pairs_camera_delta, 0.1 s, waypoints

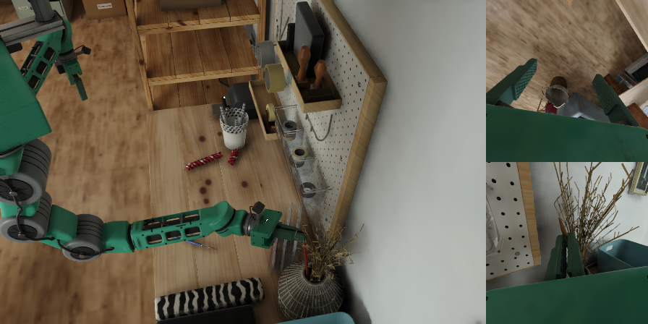R 168 193 1104, 92 14 -36, -39 45 -80, 6. L -619 -274 1605, 0 68 74, 58 60 -55, 104. Base. Camera 1248, 0 -68 -74

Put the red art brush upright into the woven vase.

R: position x=+12 y=+76 z=+33 rotation rx=+7.5 ry=-0.9 rz=+2.4 grip=-6 | L: position x=+0 y=+0 z=+0 | base forward=+0 left=+0 turn_left=+0.0
